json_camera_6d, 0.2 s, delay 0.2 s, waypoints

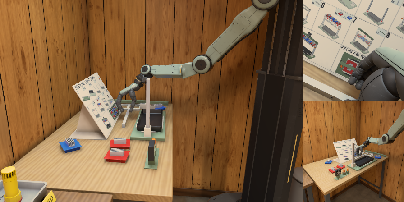R -150 51 1391, -1 100 1, -100 -1 3, 33, tips 19 30 148, 27 82 150, 5 82 150, -17 83 145. Base. Camera 489, 1 -96 -27
{"arm": {"position": [-0.150, 0.051, 1.391], "rotation": [-0.026, 0.006, -1.000, -1.000, -0.014, 0.026], "gripper": 0.033, "thumb": [0.019, 0.030, 0.148], "index": [0.027, 0.082, 0.150], "middle": [0.005, 0.082, 0.150], "ring": [-0.017, 0.083, 0.145]}, "base": [0.000, 0.000, 0.000]}

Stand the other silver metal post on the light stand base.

{"arm": {"position": [-0.151, 0.055, 1.391], "rotation": [-0.027, 0.010, -1.000, -0.999, -0.018, 0.026], "gripper": 0.033, "thumb": [0.019, 0.030, 0.148], "index": [0.027, 0.082, 0.150], "middle": [0.005, 0.082, 0.150], "ring": [-0.017, 0.083, 0.145]}, "base": [0.000, 0.000, 0.000]}
